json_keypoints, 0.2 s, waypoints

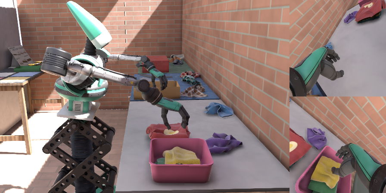R 471 -446 173, 18 0 -98, 98 4 18, 42, tips 15 18 124, 21 75 125, 4 75 125, -13 76 122, -27 78 109. L 439 326 140, 10 -9 -99, -73 67 -14, 40, tips 15 -19 124, 21 -75 125, 4 -74 125, -13 -74 122, -28 -77 109. Base. Camera 348 -1544 600, 0 96 -27, 100 0 -2
{"right": {"points": [449.7, -446.3, 291.2, 440.1, -447.1, 167.6, 501.3, -444.5, 178.5], "thumb": [15.2, 18.0, 124.2], "index": [21.0, 75.3, 125.2], "middle": [4.0, 75.1, 125.1], "ring": [-12.6, 75.9, 121.6], "little": [-27.0, 77.9, 109.2]}, "left": {"points": [427.7, 337.6, 259.0, 417.4, 346.3, 136.0, 461.6, 306.1, 144.2], "thumb": [15.2, -19.1, 124.3], "index": [20.8, -74.5, 125.4], "middle": [4.1, -74.3, 125.3], "ring": [-12.8, -74.4, 122.0], "little": [-28.0, -76.7, 109.4]}, "base": [0.0, 0.0, 0.000]}

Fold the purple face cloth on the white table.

{"right": {"points": [458.3, -441.2, 295.7, 448.7, -442.2, 172.2, 509.7, -438.9, 183.0], "thumb": [15.1, 17.8, 124.1], "index": [21.0, 75.7, 125.3], "middle": [4.0, 75.4, 125.4], "ring": [-12.3, 76.0, 121.4]}, "left": {"points": [427.5, 337.8, 259.2, 417.2, 346.5, 136.2, 461.4, 306.3, 144.4], "thumb": [15.4, -18.8, 124.3], "middle": [4.1, -73.9, 125.3], "little": [-27.9, -76.9, 109.4]}, "base": [0.0, 0.1, 0.000]}
